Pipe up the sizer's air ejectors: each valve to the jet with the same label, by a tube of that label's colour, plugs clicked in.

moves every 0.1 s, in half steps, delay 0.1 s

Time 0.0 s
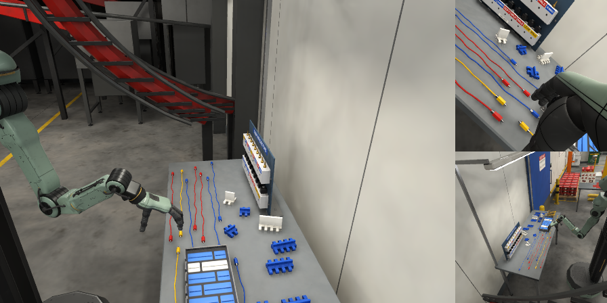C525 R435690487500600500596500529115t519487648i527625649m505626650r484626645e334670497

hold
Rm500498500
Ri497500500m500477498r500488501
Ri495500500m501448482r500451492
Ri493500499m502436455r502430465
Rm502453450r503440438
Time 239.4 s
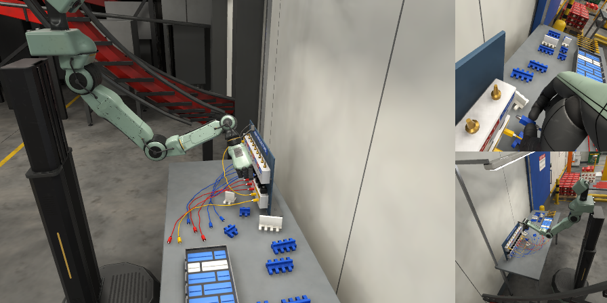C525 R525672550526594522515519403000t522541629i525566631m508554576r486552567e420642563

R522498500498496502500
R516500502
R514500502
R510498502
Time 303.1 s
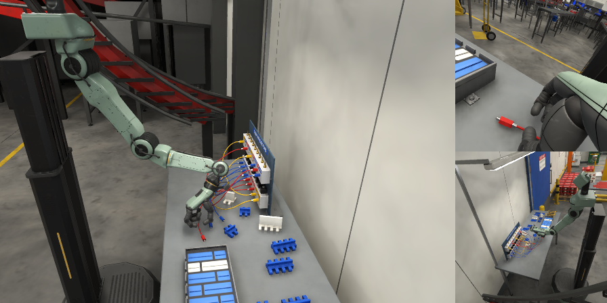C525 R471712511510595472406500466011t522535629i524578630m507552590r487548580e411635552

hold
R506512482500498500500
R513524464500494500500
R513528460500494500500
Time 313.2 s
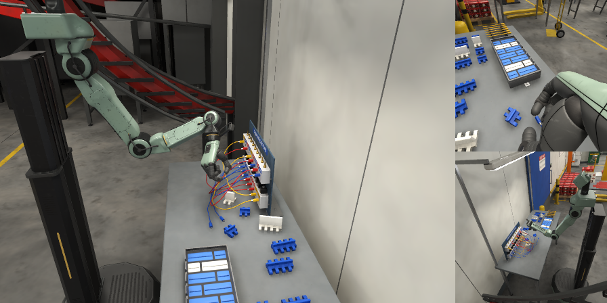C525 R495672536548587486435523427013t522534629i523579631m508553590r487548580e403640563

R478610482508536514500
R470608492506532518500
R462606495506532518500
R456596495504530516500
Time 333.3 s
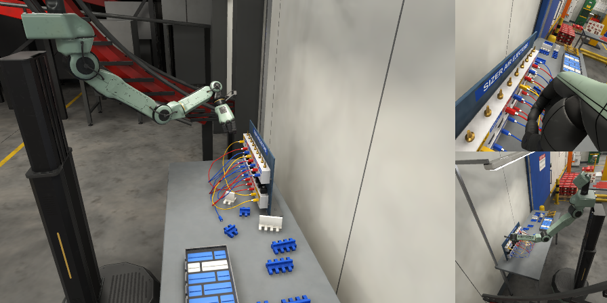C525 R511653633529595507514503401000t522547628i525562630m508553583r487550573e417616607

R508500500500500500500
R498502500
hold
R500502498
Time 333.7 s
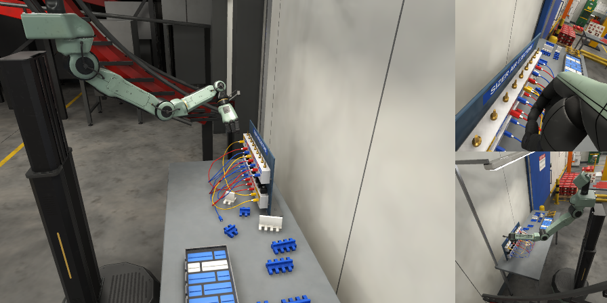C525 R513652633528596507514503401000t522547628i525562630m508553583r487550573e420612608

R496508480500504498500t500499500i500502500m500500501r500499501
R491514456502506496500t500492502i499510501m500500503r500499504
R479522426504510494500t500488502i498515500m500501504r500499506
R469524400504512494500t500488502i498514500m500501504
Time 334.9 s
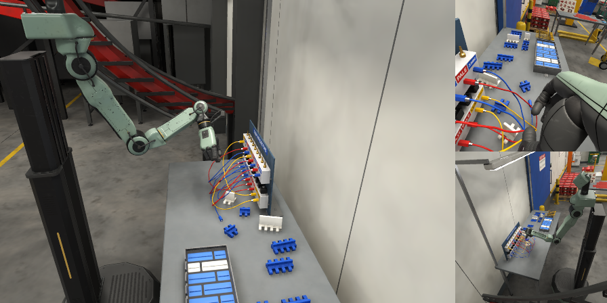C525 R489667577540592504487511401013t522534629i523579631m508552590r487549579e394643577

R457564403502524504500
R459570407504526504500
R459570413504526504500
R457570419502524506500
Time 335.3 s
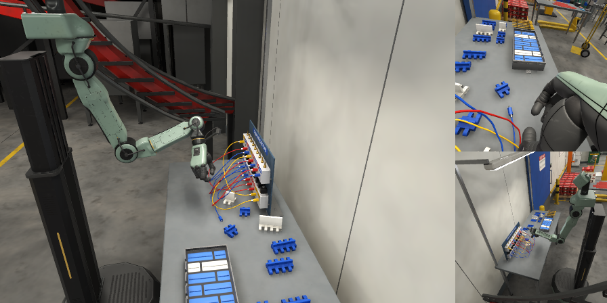C525 R480681556538592500468513406013t522534629i523579631m508552590r487549579e384648567

R463558435502520504500
R471538456502516502500
R482520478
R494508494500504502500
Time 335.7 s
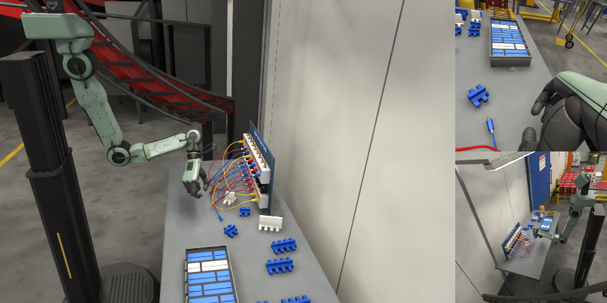C525 R472692543536593497456514412013t522534629i523579631m508552590r487549579e378650563

hold
hold
hold
hold
R514512492500506500500
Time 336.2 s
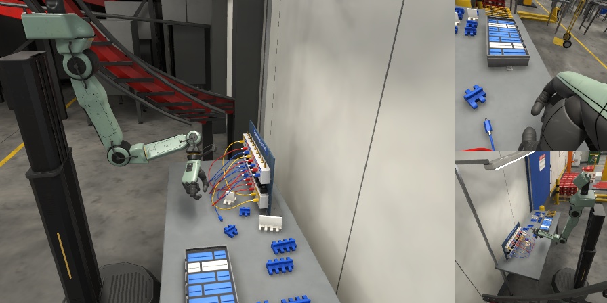C525 R472693543535594497455514412013t522534629i523579631m508552590r487549579e378650563

R530526484500514502500
R544536479500522504500
R552540473500526504500
R548540467500528504500
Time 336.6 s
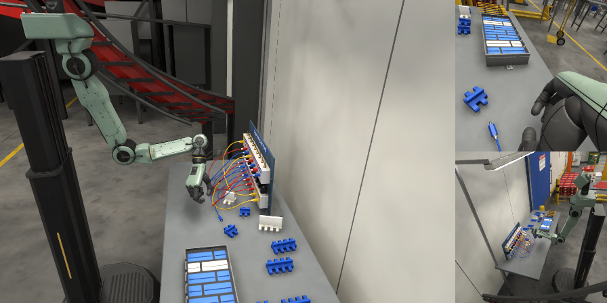C525 R477698540533594493446513417013t522534629i523579631m508552590r487549579e387647563

R538534465500530502500
R532528466498528502500
R528526470498526504500
R526528482498522504500
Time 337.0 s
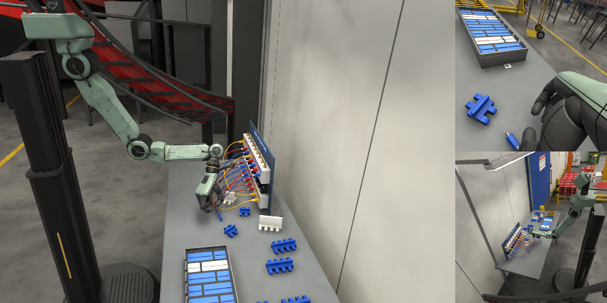C525 R486706532528595486429511431013t522534629i523579631m508552590r487549579e404640561

R522530490498518502500
R518530502498514502500
R512532518
R508530528502502500500
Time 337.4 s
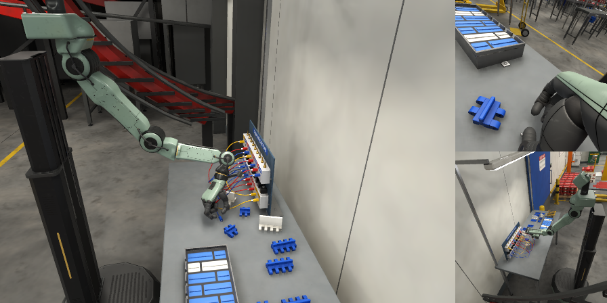C525 R492713530523595480419508442013t522534629i523579631m508552590r487549579e421628561

R502528524
R498524518
R496522512
R498516508
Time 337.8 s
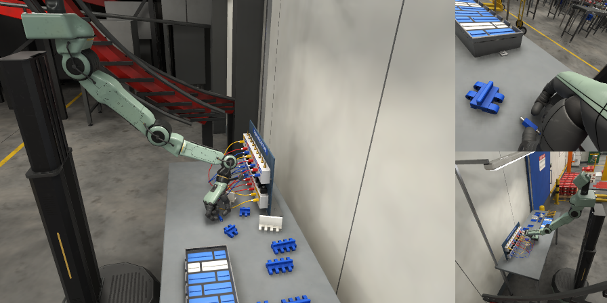C525 R492719534524595480418508443013t522534629i523579631m508552590r487549579e425624563

R500506504
hold
hold
Rt500503500i500497500
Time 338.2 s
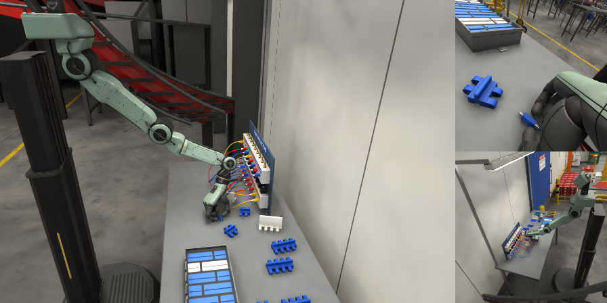C525 R492721536524595481418509443013t522534629i523579631m508552590r487549579e427623564

Rt500505500i500495500
hold
Ri500495500
Ri500495500
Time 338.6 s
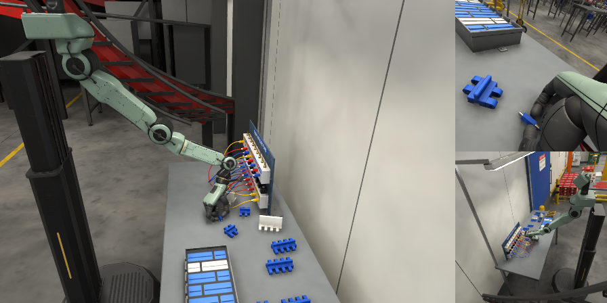C525 R492721535524595481418509443006t522538629i524575631m508552590r487549579e427623564

Rt500501500i500495500
Rt500502500i500495500
Rt501503500i501495500
Rt500500499i500498499
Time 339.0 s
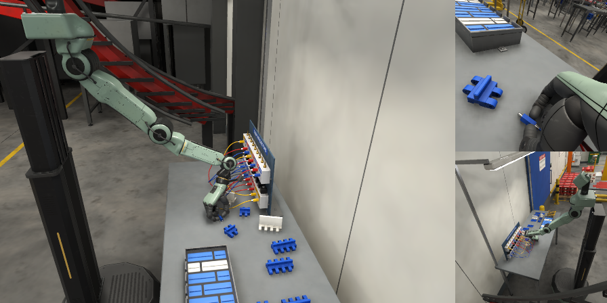C525 R492721535524595481418509443002t522540629i524570631m508552590r487549579e427623564

Rt501505497i501495497m500500497r500500498
Rt501509495i502492494m500499496r500500496
Rt501507497i501494497
Rm500500496r500500497
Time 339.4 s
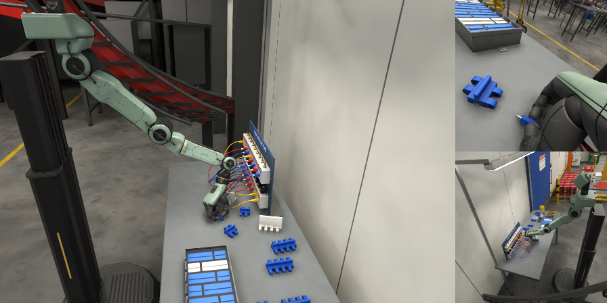C525 R492721536524595481418509443000t522541628i525567630m508552586r487549577e427623564

Rt501506498i501494498m500500496r500500497
R498496496t501507497i501493497m500500496r500500497
R496484488t501508497i501492497m500500497r500501497
R486480484
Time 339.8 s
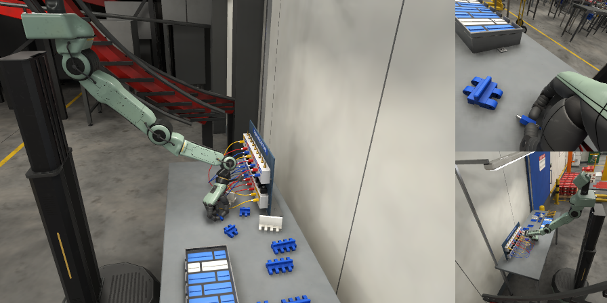C525 R491720535523595481418508443000t522541628i525567630m508552582r487549573e426623563

R466486486t502510496i502491495m500501497r500501498
R452494489t501511496i502490495r500501498
R446496495498498500500
R438494511498496500500t501512495i502489494m500501498r500501498
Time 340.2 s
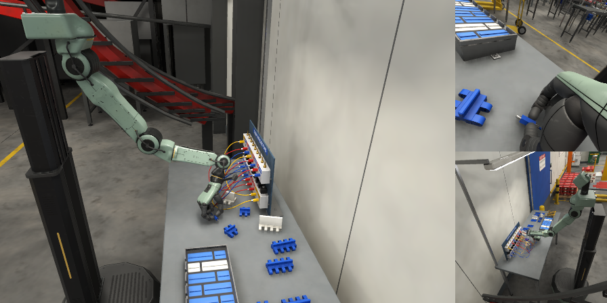C525 R482717532524595481419509442000t522542629i525567631m508553579r487550570e410636561

R430494525498494500500
R423494539500490500500
R417492553500488500500t502512494i502488493m500501499r500501498
R415488569500484498500
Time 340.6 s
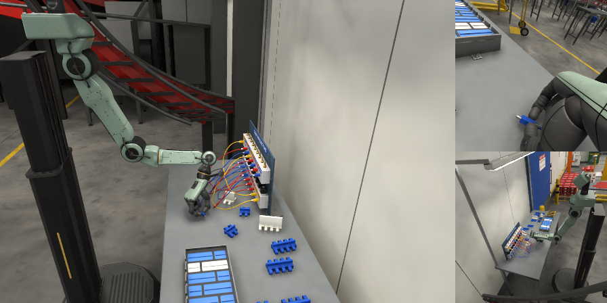C525 R469715539525595483422509438000t522542629i525567631m508554577r487551569e394644563

R421482585500480498500
R433480599500476496500
R452482613502472494500
R466484624504468492500
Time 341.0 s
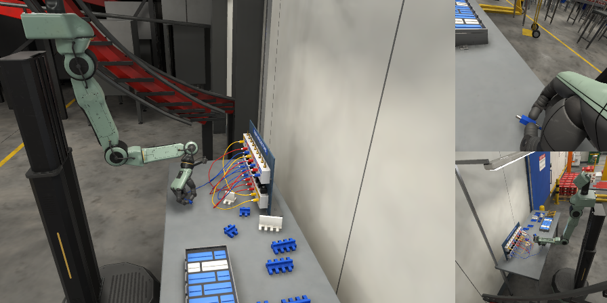C525 R453711558530594487434511426000t522542629i524567631m508554576r487552567e373651565

R470484628506468492500
R472480628506466492500
R482470626506464492500
R498458620506464492500
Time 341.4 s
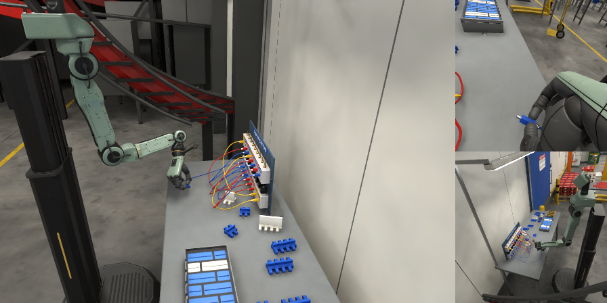C525 R447705589540592499458517411000t522542629i524567631m508554576r487552567e365652568

R520444614506466492500
R537434607504466492500
R549426597500468492500
R557420589498470492500
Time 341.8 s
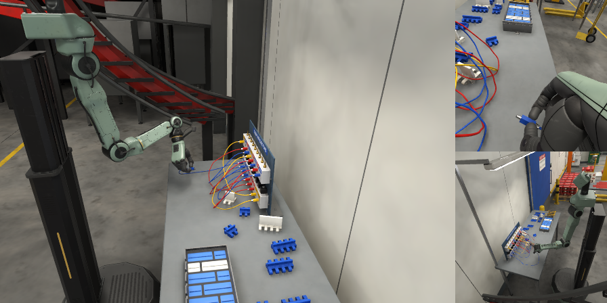C525 R453694610543590510480521404000t522542629i524567631m508554576r487552567e369650574

R563416581498472494500
R569416571496476494500
R581416557492480498500
R591416543490482502500
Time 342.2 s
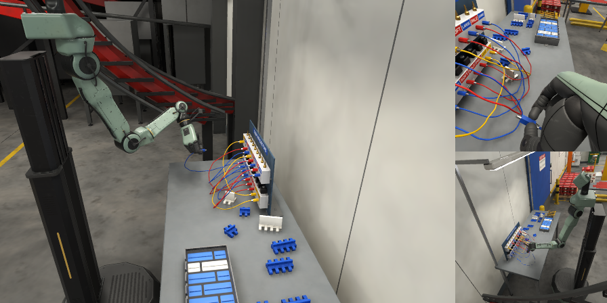C525 R467675627544588516500518402000t522542629i524567631m508554576r487552567e380645587

R600418523490484504500
R602426509488488506500
R602438503488490508500
R598452501490492508500
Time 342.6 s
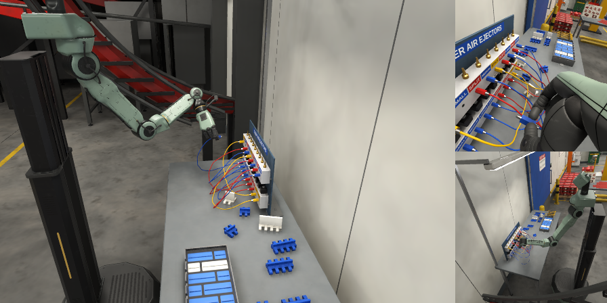C525 R489658632538592512510509401000t522542629i524567631m508554576r487552567e398634599

R592470503492494508500
R584486507494496510500
R568496505496498508500
R548500503498498506500
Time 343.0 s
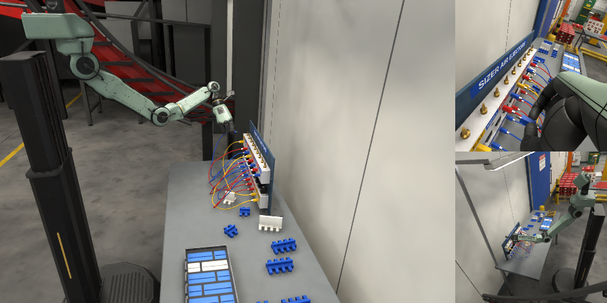C525 R510653633530595507513503401000t522542629i524567631m508554576r487552567e417615607

R524500500
hold
hold
hold
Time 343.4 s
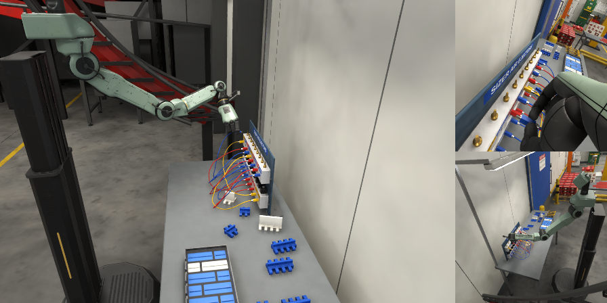C525 R513653633529596507514503401000t522542629i524567631m508554576r487552567e420612608

hold
hold
hold
hold
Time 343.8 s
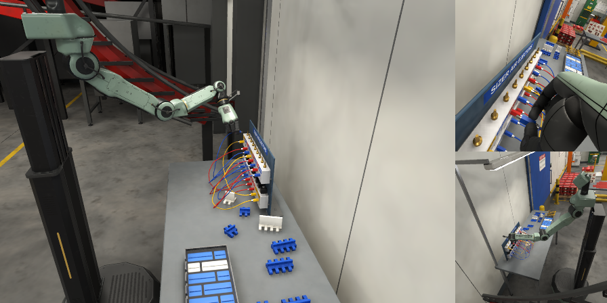C525 R513653633529595507514503401000t522542629i524567631m508554576r487552567e420612608

hold
hold
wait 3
R500506498e500506500
R500520498e500520500
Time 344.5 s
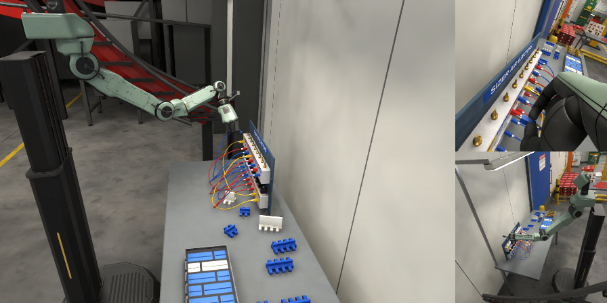C525 R513653633529595507514503401000t522542629i524567631m508554576r487552567e420612608

R500536500e500534500
R500546500e500542500
R500550500e498544500
R500546500e500542500
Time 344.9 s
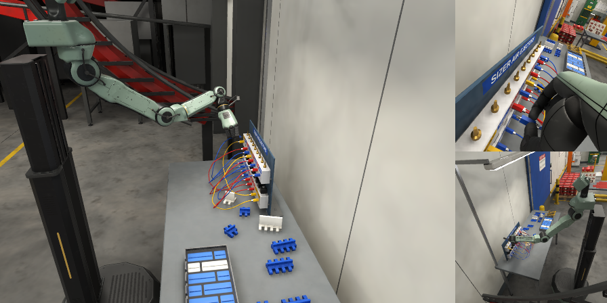C525 R513661633529595507514503401000t522542629i524567631m508554576r487552567e420618608

R498538500e500540500
R498536500e500538500
R500534500e500538500
R500524500e502536502
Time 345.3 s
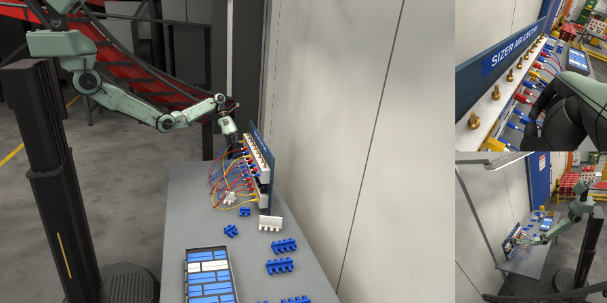C525 R513671633529595507514503401000t522542629i524567631m508554576r487552567e420627608

hold
hold
hold
hold
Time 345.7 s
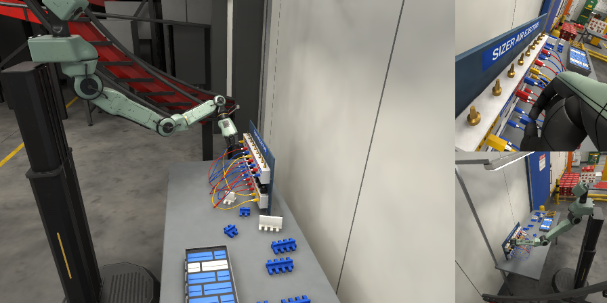C525 R513672633529595507514503401000t522542629i524567631m508554576r487552567e420632608

hold
hold
hold
hold
hold
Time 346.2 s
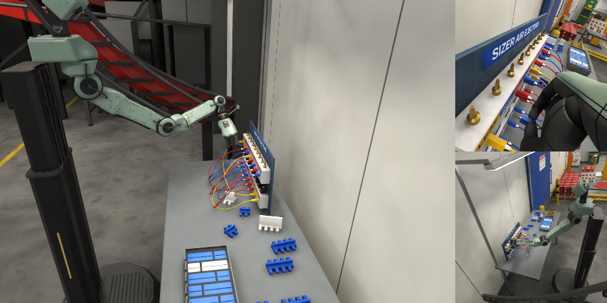C525 R513672633529595507514503401000t522542629i524567631m508554576r487552567e420632608

hold
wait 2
R512498500500496502500
R524498500498492506500
R526498502500494504500
